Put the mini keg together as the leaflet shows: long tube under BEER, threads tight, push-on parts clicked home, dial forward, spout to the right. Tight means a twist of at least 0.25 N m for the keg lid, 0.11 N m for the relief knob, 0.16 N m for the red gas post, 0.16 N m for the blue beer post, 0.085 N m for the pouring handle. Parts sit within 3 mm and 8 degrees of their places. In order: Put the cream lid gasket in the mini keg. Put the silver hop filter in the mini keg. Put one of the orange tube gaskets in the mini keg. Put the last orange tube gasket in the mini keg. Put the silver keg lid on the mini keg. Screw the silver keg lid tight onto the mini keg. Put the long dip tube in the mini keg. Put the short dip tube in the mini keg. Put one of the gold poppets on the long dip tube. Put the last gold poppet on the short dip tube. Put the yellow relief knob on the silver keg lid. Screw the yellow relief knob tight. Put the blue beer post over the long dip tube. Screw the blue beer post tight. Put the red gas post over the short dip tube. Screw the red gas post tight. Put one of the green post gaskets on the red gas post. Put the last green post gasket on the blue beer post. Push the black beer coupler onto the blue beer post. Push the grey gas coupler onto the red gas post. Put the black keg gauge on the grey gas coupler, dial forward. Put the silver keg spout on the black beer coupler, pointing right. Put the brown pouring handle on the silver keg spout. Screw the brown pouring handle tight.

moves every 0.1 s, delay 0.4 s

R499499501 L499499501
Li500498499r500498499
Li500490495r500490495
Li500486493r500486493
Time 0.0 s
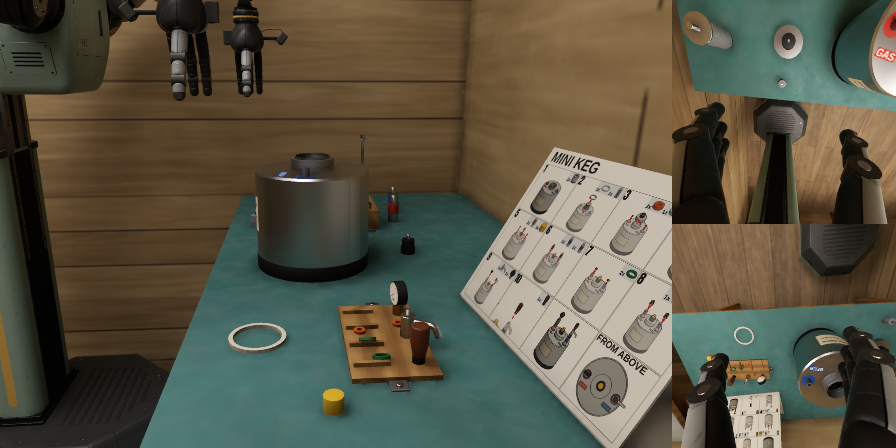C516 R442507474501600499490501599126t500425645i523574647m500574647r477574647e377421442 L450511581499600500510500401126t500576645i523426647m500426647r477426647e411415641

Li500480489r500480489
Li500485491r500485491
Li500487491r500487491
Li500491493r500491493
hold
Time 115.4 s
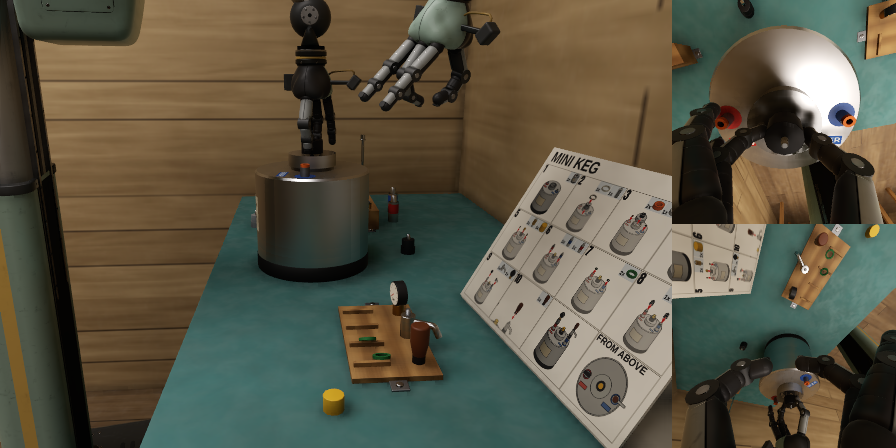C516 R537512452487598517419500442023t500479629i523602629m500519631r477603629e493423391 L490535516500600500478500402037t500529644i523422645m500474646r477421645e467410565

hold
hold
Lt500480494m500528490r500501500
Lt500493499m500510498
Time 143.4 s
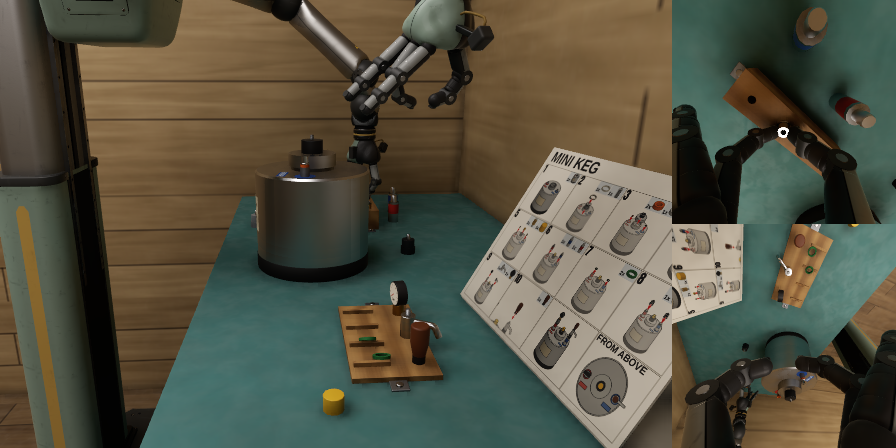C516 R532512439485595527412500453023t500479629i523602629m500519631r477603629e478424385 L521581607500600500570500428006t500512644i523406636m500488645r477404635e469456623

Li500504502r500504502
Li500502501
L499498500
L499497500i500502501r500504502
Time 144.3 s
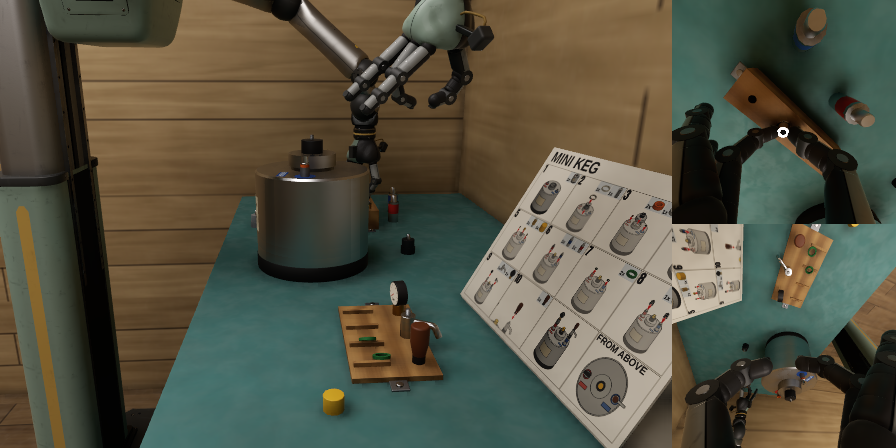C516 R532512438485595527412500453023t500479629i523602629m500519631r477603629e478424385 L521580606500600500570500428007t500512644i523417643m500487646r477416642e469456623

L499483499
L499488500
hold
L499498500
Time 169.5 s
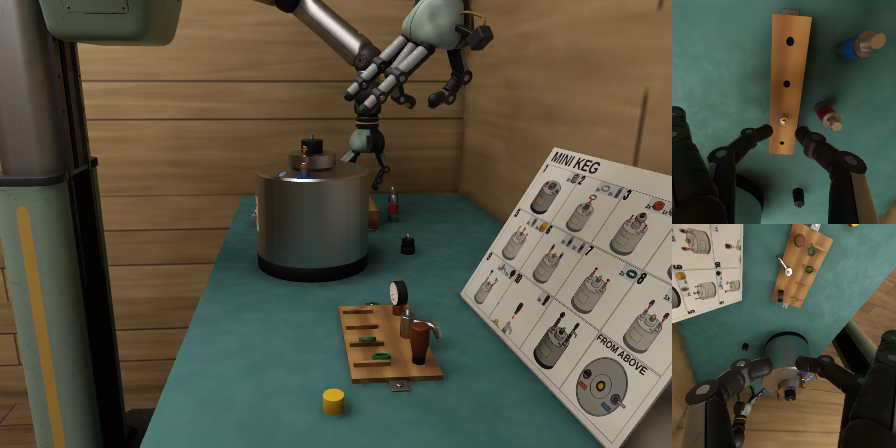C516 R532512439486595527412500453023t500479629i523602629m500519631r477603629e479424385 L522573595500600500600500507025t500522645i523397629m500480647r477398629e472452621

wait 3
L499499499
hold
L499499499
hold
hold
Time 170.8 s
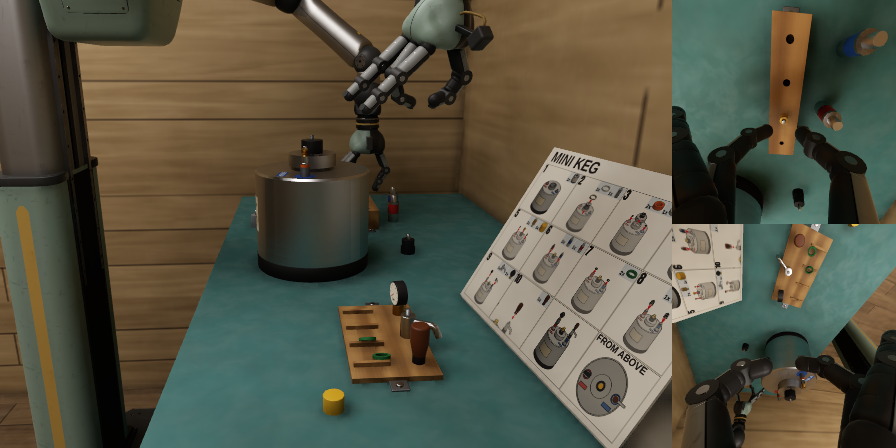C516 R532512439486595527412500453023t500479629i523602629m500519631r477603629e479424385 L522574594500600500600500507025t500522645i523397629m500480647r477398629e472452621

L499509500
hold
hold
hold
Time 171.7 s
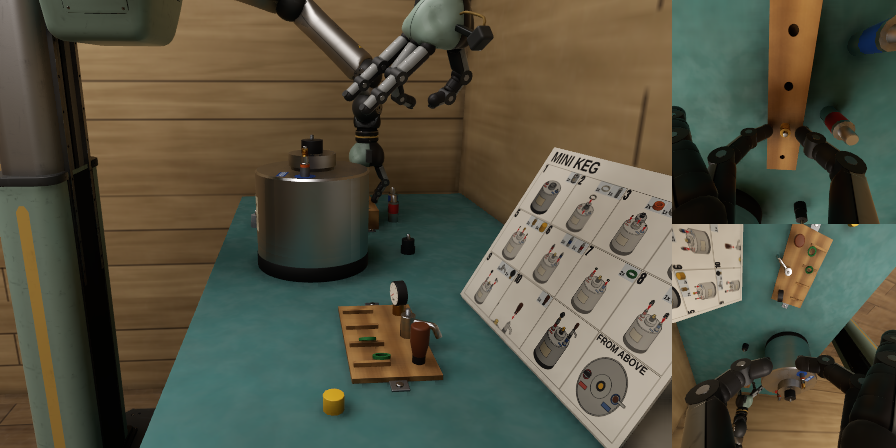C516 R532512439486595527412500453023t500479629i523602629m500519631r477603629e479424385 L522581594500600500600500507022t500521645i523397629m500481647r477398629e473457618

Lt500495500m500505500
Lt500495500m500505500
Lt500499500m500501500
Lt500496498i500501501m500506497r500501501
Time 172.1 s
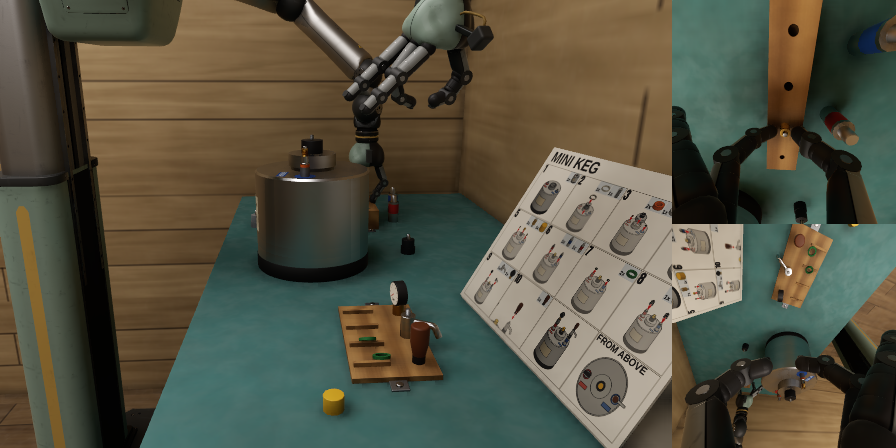C516 R532512439485595527412500453023t500479629i523602629m500519631r477603629e479424385 L522581594500600500600500507011t500515645i523397629m500487647r477398629e473457618

Lt500493497i500506505m500511495r500504503
Lt500490495m500515493r500506505
Lt500491496i500506505r500506505
Lt500490496i500506505m500515494r500506505
Li500506505r500506505
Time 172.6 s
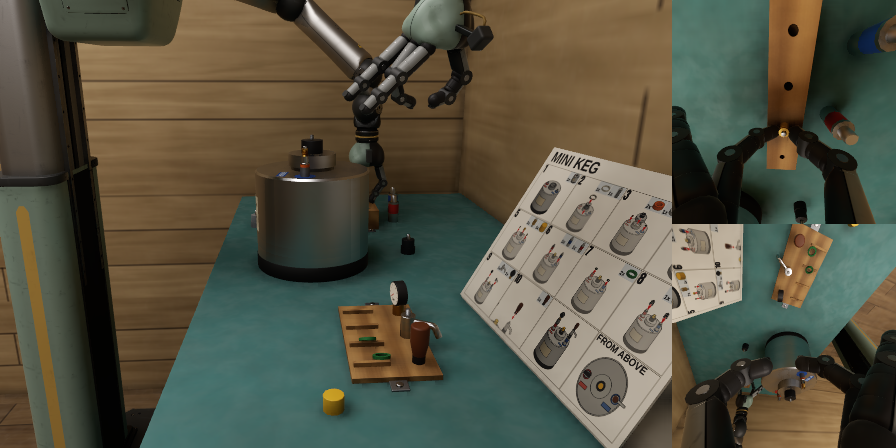C516 R532512439485595527412500453023t500479629i523602629m500519631r477603629e479424385 L522581594500600500600500507007t500513645i523400631m500489646r477400632e473457618

Li500507505m500515493r500507505
Li500506504m500516493
hold
Li500504502r500503502
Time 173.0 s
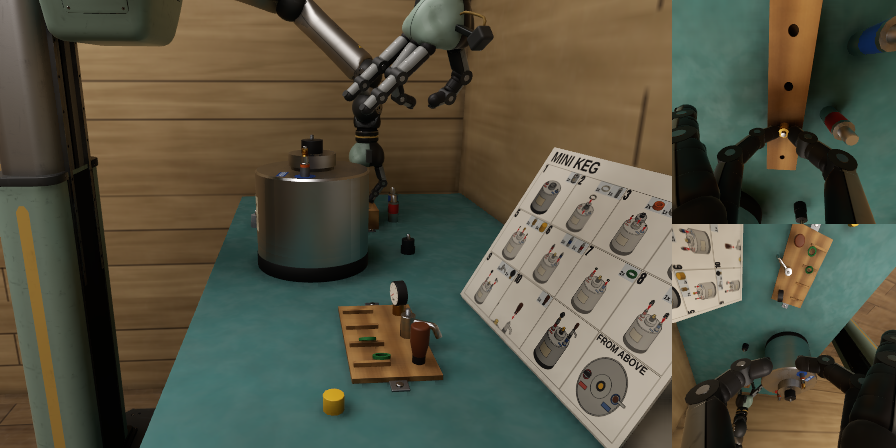C516 R532512439485595527412500453023t500479629i523602629m500519631r477603629e479424385 L522581594500600500600500507006t500513644i523407637m500489646r477407637e473457618

Li500504502r500503502
Li500504502r500503502
Li500505502
L499497500
L499494500i500505502
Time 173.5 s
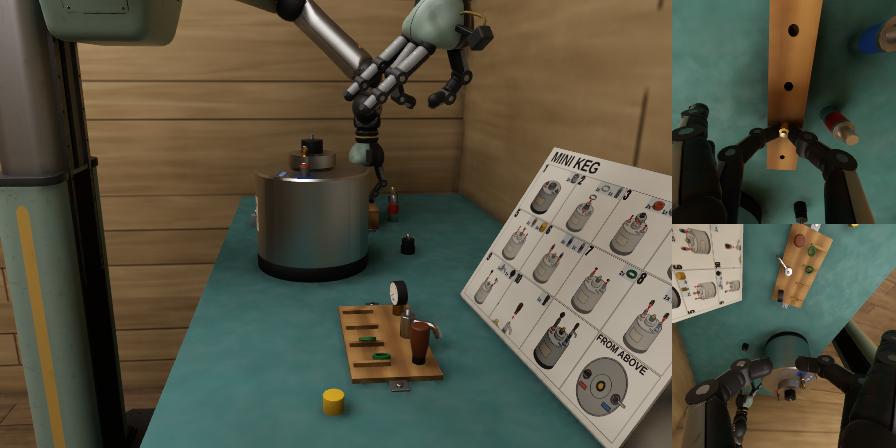C516 R532512439485595527412500453023t500479629i523602629m500519631r477603629e479424385 L522581594500600500600500507006t500513645i523414641m500489646r477412641e473457618

L499491500i500504502r500499499
L499489500
L499488500r500500499
L499491500r500503501
Lr500504502
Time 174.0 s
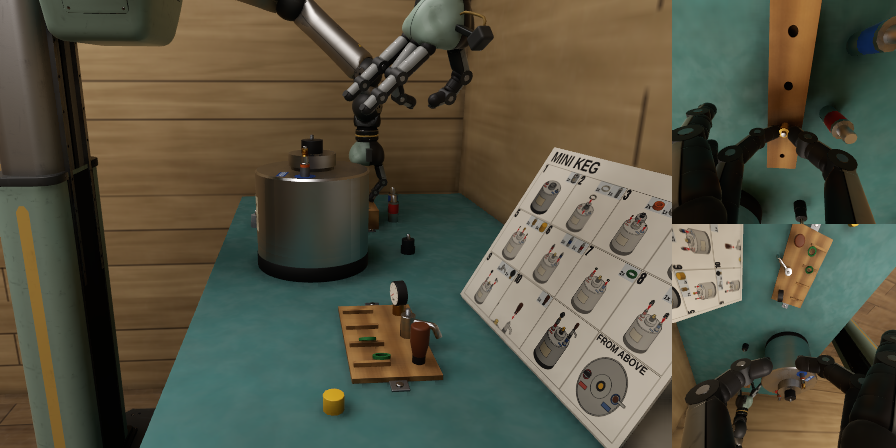C516 R532512439485595527412500453023t500479629i523602629m500519631r477603629e479424385 L522579594500600500600500507006t500513645i523420644m500489646r477414642e473456619

L499498500r500506503
hold
hold
L498493498r500503501
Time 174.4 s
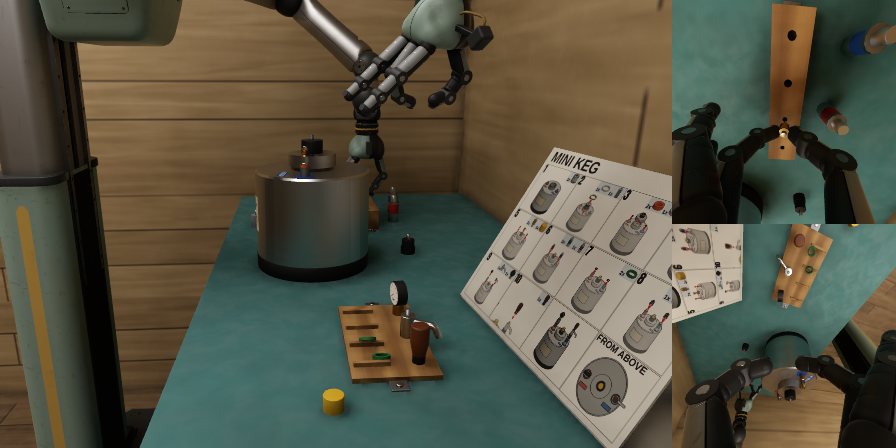C516 R532512439485595527412500453023t500479629i523602629m500519631r477603629e479424385 L522576594500600500600500507006t500513645i523422645m500489646r477416642e472454620

L496485494
L491477483500500501500
L484471472e502484500
L482468466500500501500e504483498
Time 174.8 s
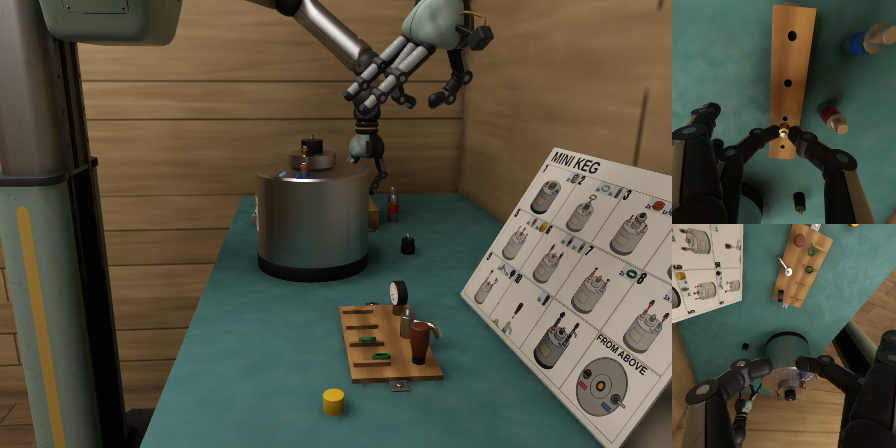C516 R532512439485595527412500453023t500479629i523602629m500519631r477603629e479424385 L522576594500600500600500507006t500513645i523422645m500489646r477421644e472453621

L481467464500500502500e505485496
L480466463e505486495
L481466464500500502500e508484493
L480467464
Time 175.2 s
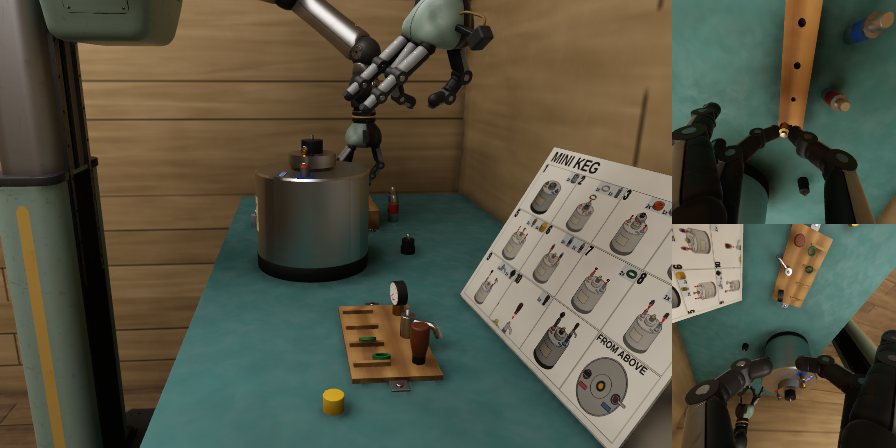C516 R532512439485595527412500453023t500479629i523602629m500519631r477603629e479424385 L516563583499600500600501507006t500513645i523422645m500489646r477423645e471446622

L480467463500500502500
L480466463
L480466464500500502500
L481466464e513477480
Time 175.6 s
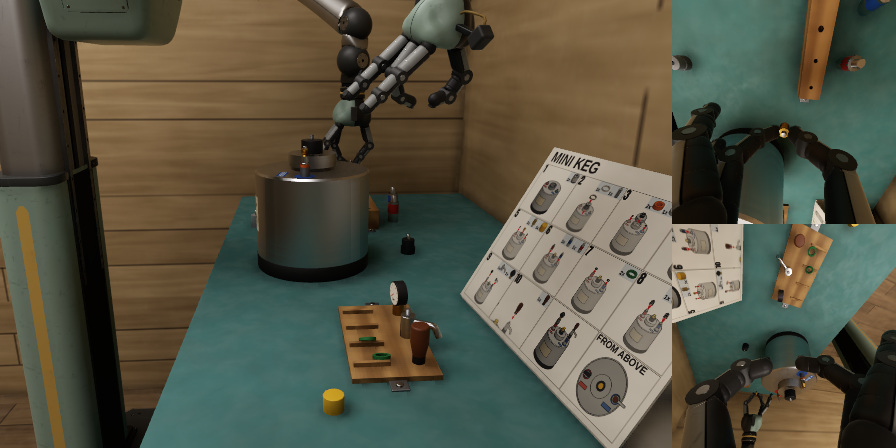C516 R532512439485595527412500453023t500479629i523602629m500519631r477603629e479424385 L508548567497600500600503507006t500513645i523422645m500489646r477423645e474440620

L481468464499500502500e513470475
L483472468e510475478
L485477474500500502500e508478480
L489492482e508485480
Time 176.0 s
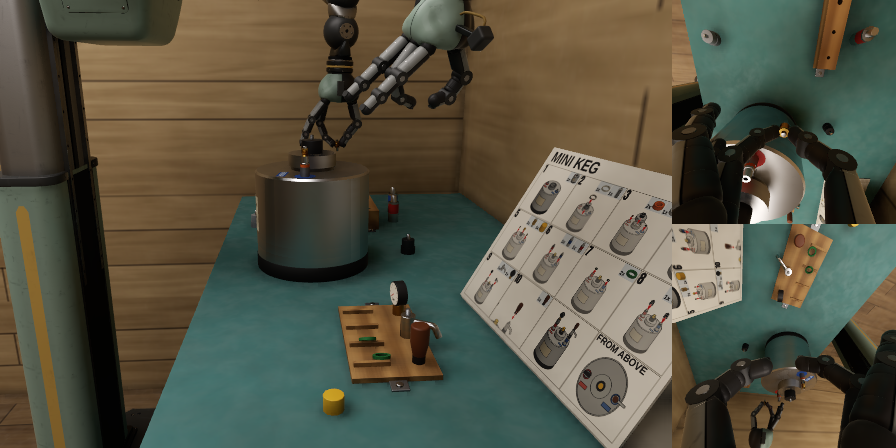C516 R532512438485595527412500453023t500479629i523602629m500519631r477603629e479424385 L501535553495600500600504508006t500513645i523422645m500489646r477423645e479432613

L493505488e507495487
L497512495
L498512499
L499507501
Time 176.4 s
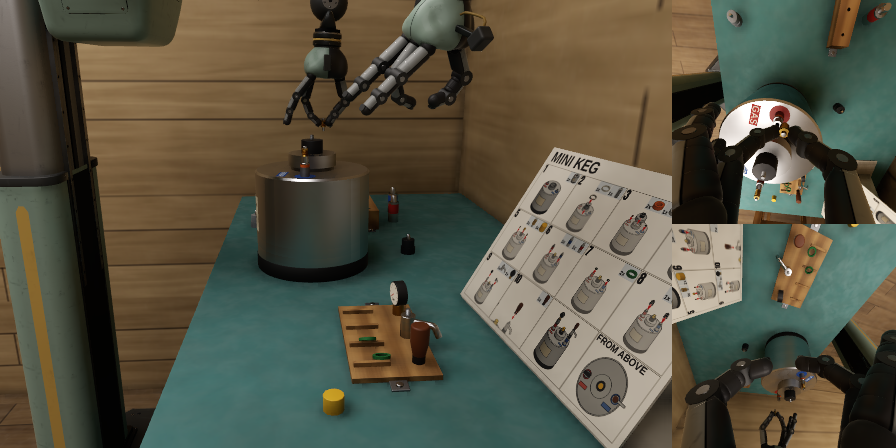C516 R532512438486595527412500453023t500479629i523602629m500519631r477603629e479424385 L494524539493600500599507508006t500513645i523422645m500489646r477423645e482421603

hold
hold
L498499501
hold
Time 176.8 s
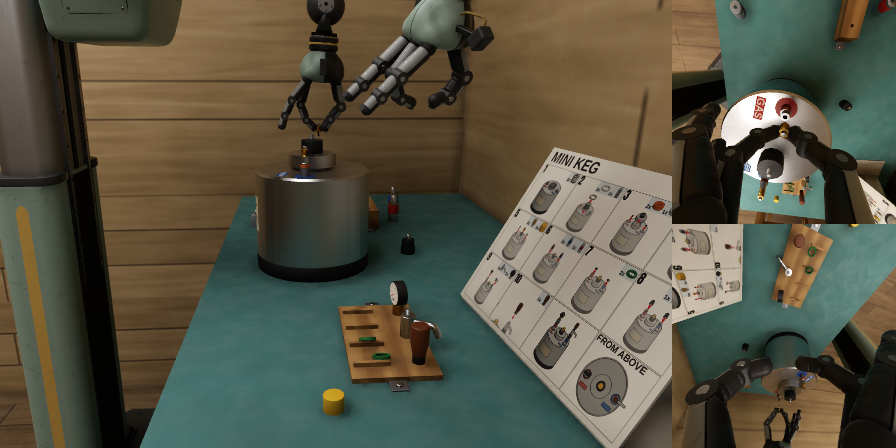C516 R532512438485595527412500453023t500479629i523602629m500519631r477603629e479424385 L493529537493600500599507508006t500513645i523422645m500489646r477423645e484424601

L499500501
hold
hold
hold
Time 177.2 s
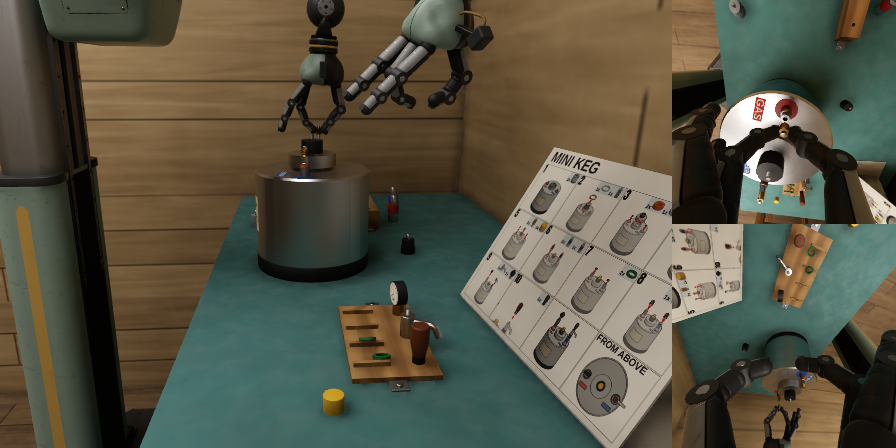C516 R532512438486595527412500453023t500479629i523602629m500519631r477603629e479424385 L493529537493600500599507508006t500513645i523422645m500489646r477423645e484424601

hold
L499502501
L499505501501500500500
L498506500
L498506500
L499505501
L499504501
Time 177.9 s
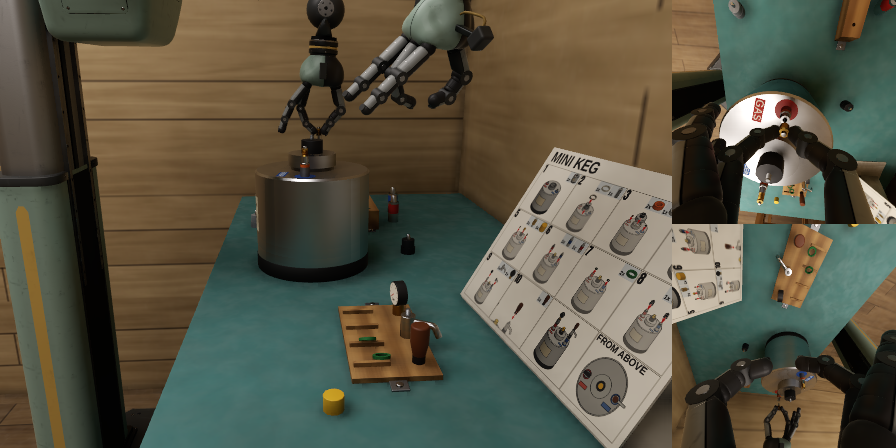C516 R532512438485595527412500453023t500479629i523602629m500519631r477603629e479424385 L493531537493600501599507508006t500513645i523422645m500489646r477423645e485425601

hold
hold
hold
L499502501
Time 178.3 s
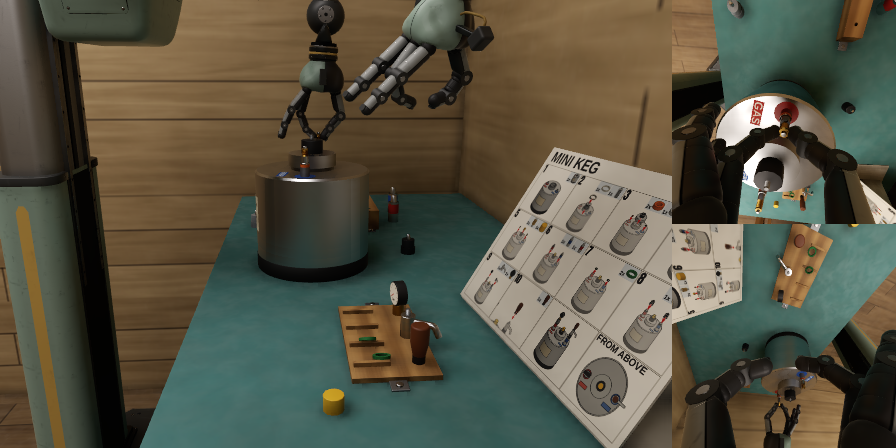C516 R532512438485595527412500453023t500479629i523602629m500519631r477603629e479424385 L493533537493600501599507508006t500513645i523422645m500489646r477423645e485426600

L499504501
hold
hold
hold
hold
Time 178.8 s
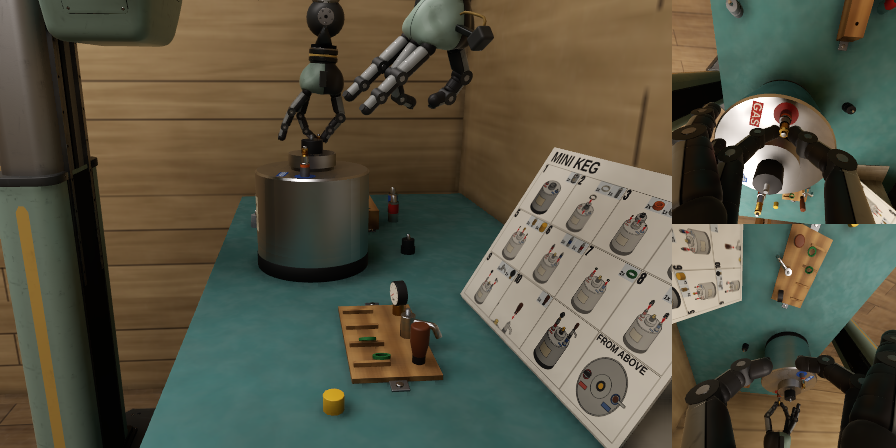C516 R532512438485595527412500453023t500479629i523602629m500519631r477603629e479424385 L493534537493600501599507508006t500513645i523422645m500489646r477423645e485427600

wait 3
Rt500498502m500502502
Rt500488511m500513511
Rt500469518m500533517
Rt500456515m500542514
Rt500457506m500537506
Rt500474500m500524499
Rt500485497m500513498
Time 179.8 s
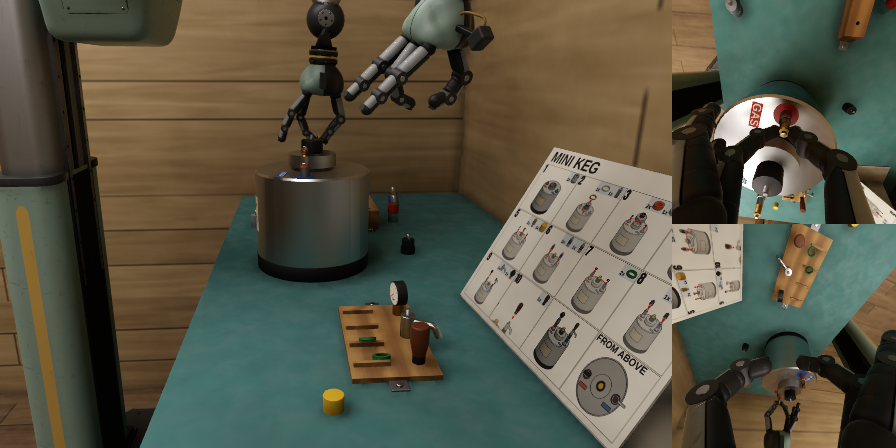C516 R532512438485595527412500453036t500473636i523602629m500527638r477603629e479424385 L493534537493600501599507508006t500513645i523422645m500489646r477423645e485427600

hold
Rm500503499
R497502498t500502499m500497499 Lt500495498m500508497
R495507494499501499500t500506499m500493499 Lt500501500m500501500
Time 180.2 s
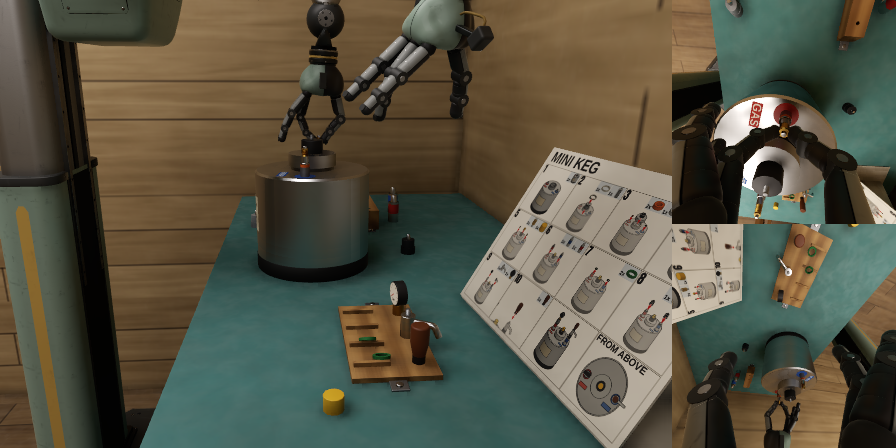C516 R532512438485595527412500453126t500428646i523602629m500571648r477603629e479424385 L493534537493600501599507508006t500513645i523422645m500489646r477423645e485427600

R491516487498502498500t500509499m500490499 Lm500499500
R486526479497502498500t500510499m500490500 Lt500501500
R482534474496503498500t500509500m500490500 Lt500501500m500499500
R481538472495504498500t500508500m500490500 Lt500501500
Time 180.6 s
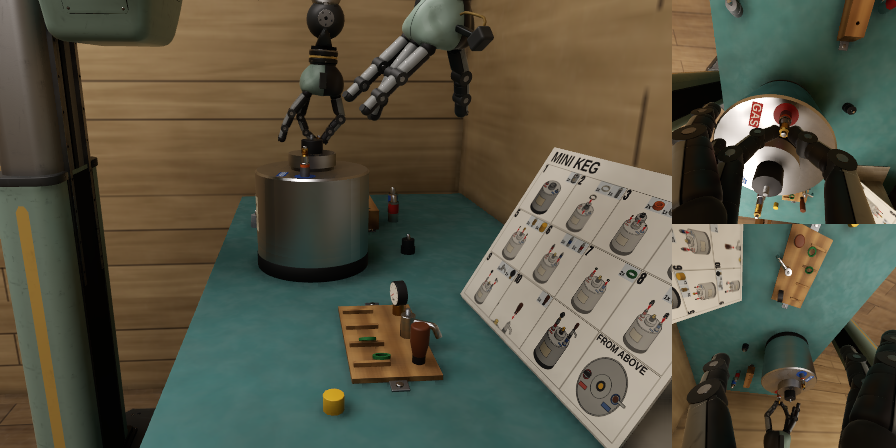C516 R531514437486595527411500454123t500429646i523602629m500570647r477603629e478425384 L493534537493600501599507508007t500513645i523422645m500488647r477423645e485427600

R481539471495504497500t500507500m500489500 L499496501t500505500i500498499m500495500r500498499
R481539470495504497500t500506500m500488500 L499490502t500507500i500487493m500493500r500488494
R481538470495504498500t500507499m500488500 L504485505499502500500t500503500i500485491m500497500r500486492
R480538471494503498500t500507499m500488500 L512482512497506499500t500504500i500484490m500496500r500486492
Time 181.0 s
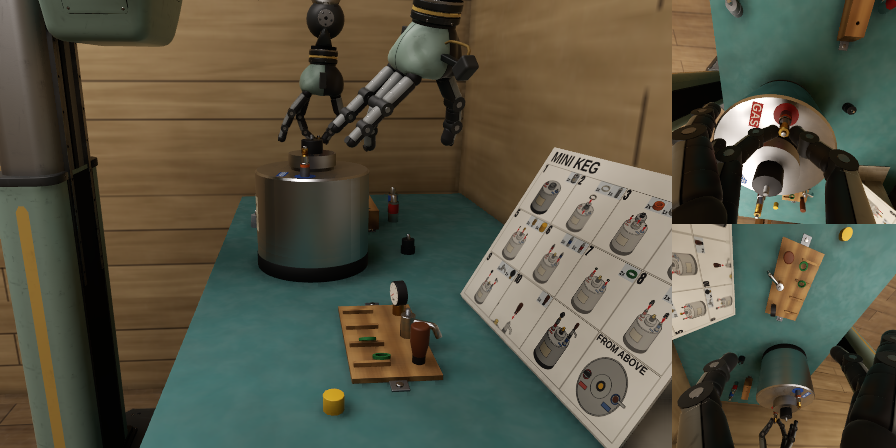C516 R525528426490597522409500458100t500439645i523602629m500557646r477603629e471431377 L493534537493600501599507508010t500515645i523422645m500487647r477423645e485427600

R481538471494503497500t500508499m500488500 L522483520494511499500t500506500i500488492m500495500r500488492
R481538471495504497500t500508500m500488500e485521490 L531485528491515499500t500509500i500490493m500491500r500490493
R481538471495504498500t500509500m500488500e485522492 L536486532490517500500i500494495r500492494
R481539470494504498500t500509500m500495500e487521494 L538486532490517500500i500497497r500495495
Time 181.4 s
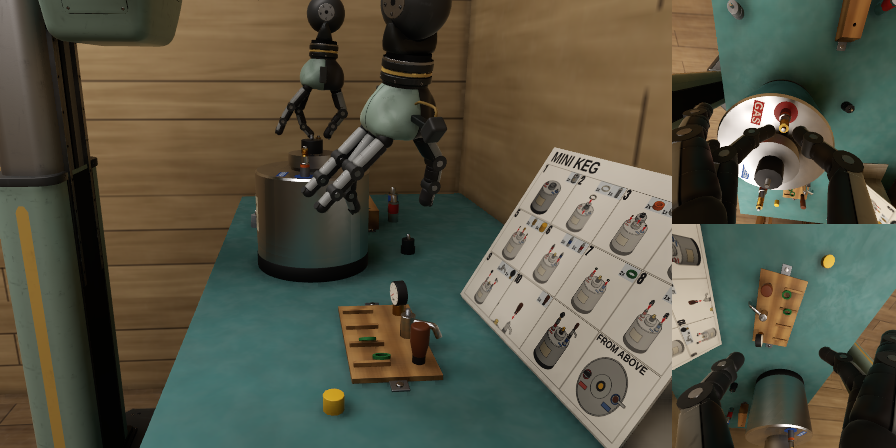C516 R517546412494599514407500463079t500447645i523602629m500543646r477603629e464439371 L495529539493600499600507503020t500520645i523409637m500482647r477410638e483424604

R482538471495504498500t500509500m500495500 L537486531490517500500i500499499
R481537472495503498500t500510500m500497500 L538486531490517501500i500496496r500499499e496495503
R484533476495503498500t500511500m500497500 L538486532490518502500i500496496r500496496e504494493
R490526484t500504500m500499500 L537487531490518502500r500496496e512495483
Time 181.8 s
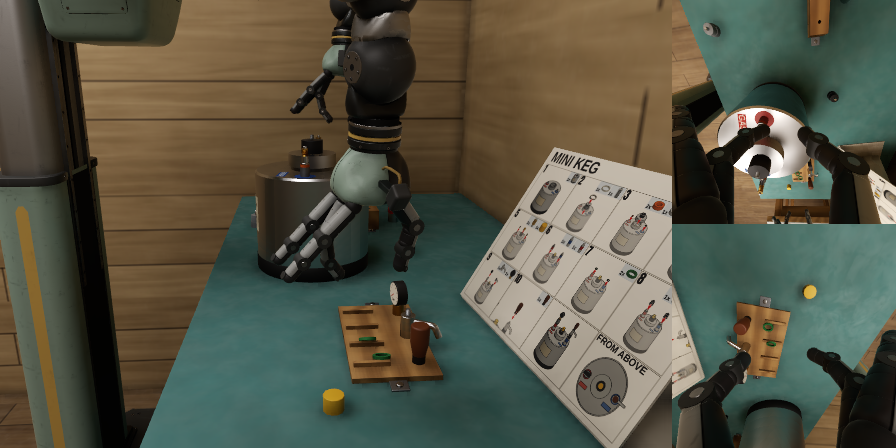C516 R509563399498600507405500468057t500455645i523602629m500530647r477603629e458447367 L511522552492599486598505479036t500528645i523401632m500474647r477398630e474422615

R494521491498501499500t500506499i500499501m500488497r500499501 L536488530491517503500i500498498
R497517496t500501500i500500499m500499500r500500499 L535488529492516503500r500498498
R498512500t500504500 L529490523493513503500i500498498
Rt500502500m500504501r500501499 L518493515495509502500r500498498
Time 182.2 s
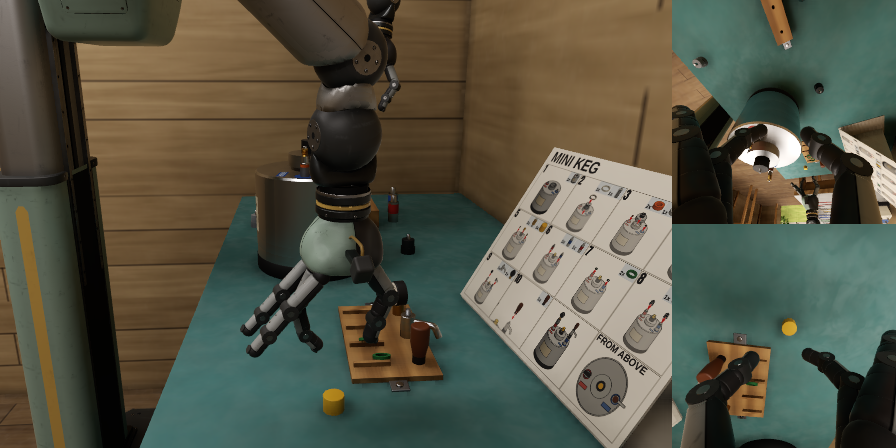C516 R503579388499600501404500472045t500465645i523602629m500528647r477603629e456453366 L528516565483595474588503453038t500529645i523401632m500473647r477400631e475420614

Rt500509499i500501500m500488497r500500499 L509496508498505500500
Rt500501500i500504497m500501500r500503497 L501498504i500498498
Rt500501500m500501500
Rt500500501m500508502r500502498 Lr500497498
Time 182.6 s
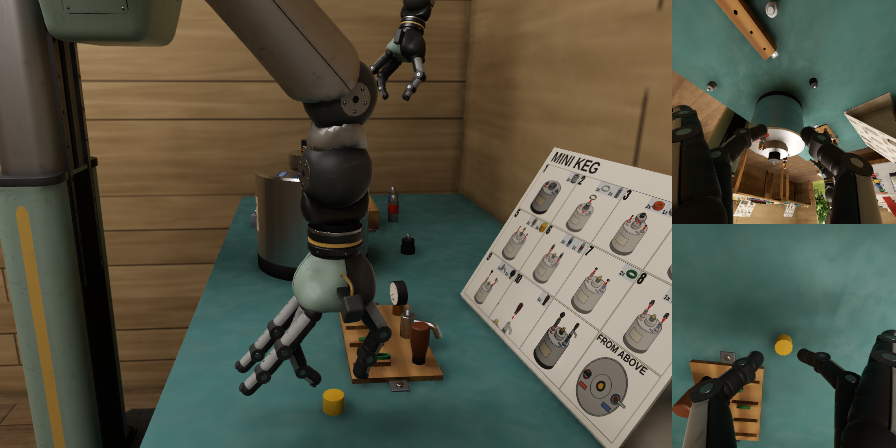C516 R503584387500600500404500473040t500468645i523599632m500526646r477600632e457455368 L541512575473591468577501437038t500529645i523403634m500473647r477401633e485420598

Rm500504501 Lr500495496
Lr500496496
Rr500503498 Li500495496r500497497
R499499500r500503498
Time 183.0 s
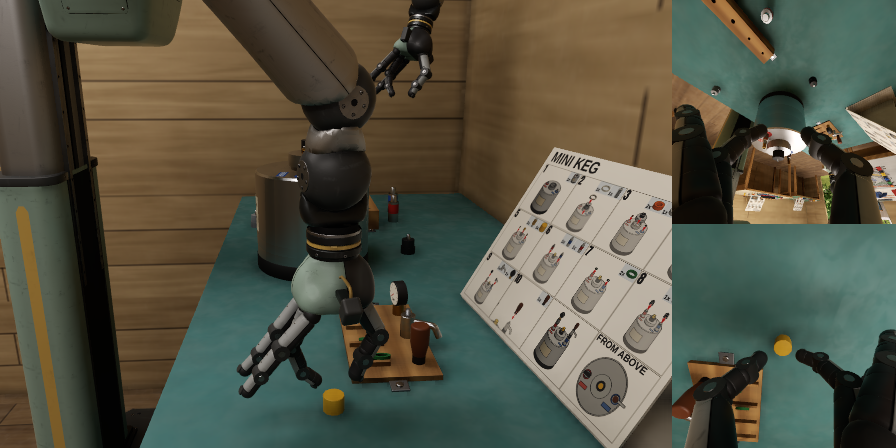C516 R502584387500600500404500473036t500471644i523602630m500524646r477598633e457455367 L541512576473591468576500435038t500529645i523405635m500473647r477402633e485420596

Rr500504497 Li500496497r500497498
Rr500504496 Li500496496
Li500496497r500497497
R499501501
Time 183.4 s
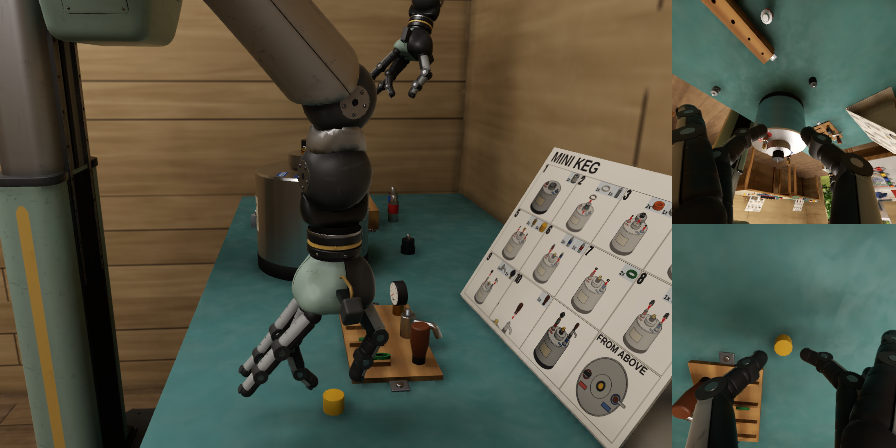C516 R503584387500600500404500473037t500472645i523602629m500526647r477599633e457455367 L542512575473591468576500435038t500529645i523402634m500473647r477401632e485420596

R499504502
R499509503
R498514503e504513505
R498515503
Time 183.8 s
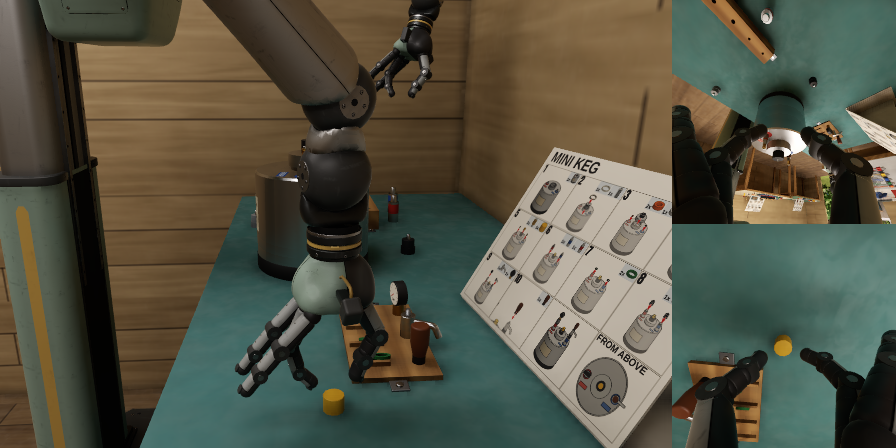C516 R503584387500600500404500473037t500472645i523602629m500526647r477602630e457455368 L541512575473591468576500436038t500529645i523399630m500473647r477398630e485420596

R499511501
R500505501
R499501501
hold
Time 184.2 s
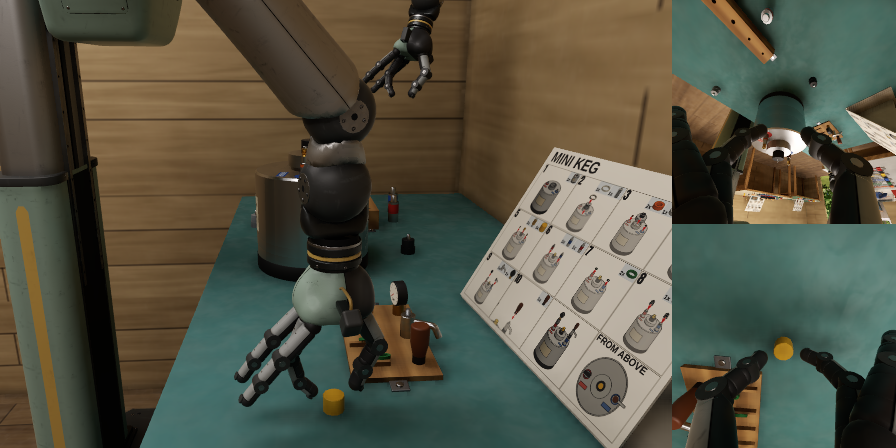C516 R502589388500600500404500473037t500472645i523602629m500526647r477603629e459459369 L542512575473591468576500436038t500529645i523398629m500473647r477397629e485420596

Rt500502500m500498500
Rt500506500m500495500
hold
Rt500505500m500495500
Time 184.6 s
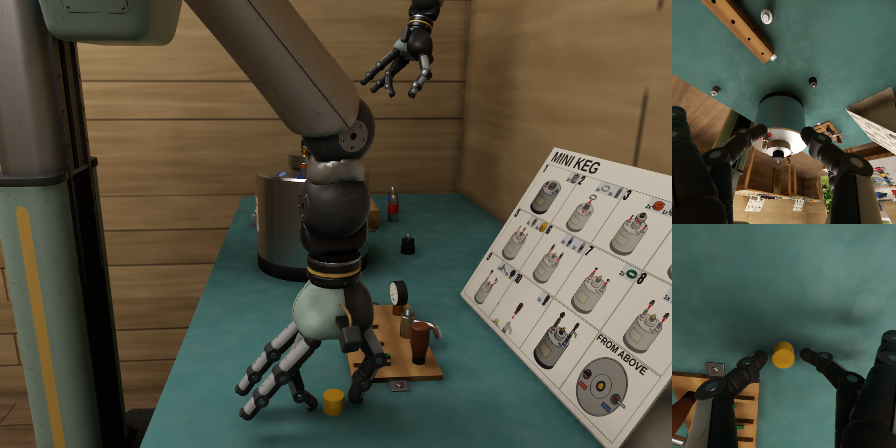C516 R502592388500600500404500473037t500472645i523602629m500526647r477603629e460460370 L541512575473591468576500436038t500529645i523398629m500473647r477397629e485420596

Rt500506500m500495500
Rt500505500m500495500
Rt500506500m500495500
Rt500503499i500499500m500494498r500499501
Rt500509496i500496503m500486494r500496504
